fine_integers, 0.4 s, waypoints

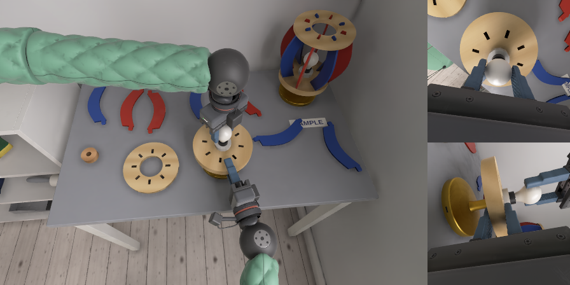R 685 116 88, 62 78 0, 0 0 100, 22. L 728 165 158, 0 0 -100, 97 -26 0, 44. Base. Camera 425 -6 697, 42 28 -86, 55 -84 0
68473,11639,8759,6407,18326,18308,2202,72848,16539,15789,-24918,-19069,7,4441,0,0,0

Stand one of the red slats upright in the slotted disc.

68486,11630,8759,6336,18473,18236,3803,72624,16355,15805,-24965,-18976,158,6134,-43,33,-3
